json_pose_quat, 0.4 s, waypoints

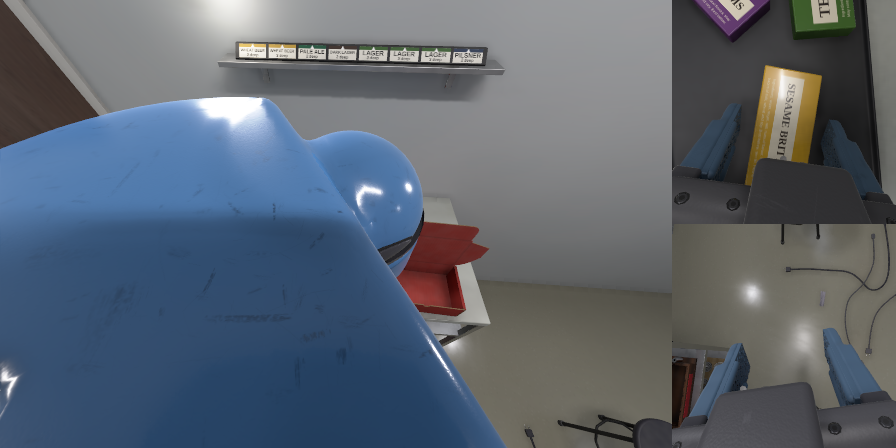R 471 -222 89, 59 -1 -81, -1 -100 0, 70. L 26 758 24, -45 21 -87, 42 91 0, 76. Base. Head 80 52. Camera 43 74 795, 11 61 -79, 99 -17 0
{"right": {"position": [0.471, -0.222, 0.089], "rotation": [0.003, 0.951, -0.003, 0.309], "gripper": 0.070}, "left": {"position": [0.026, 0.758, 0.024], "rotation": [0.253, -0.209, -0.943, -0.054], "gripper": 0.076}, "base": [0.000, 0.000, 0.000], "head": [1.398, 0.909]}

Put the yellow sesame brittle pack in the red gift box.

{"left": {"gripper": 0.037}, "head": [1.397, 0.909]}
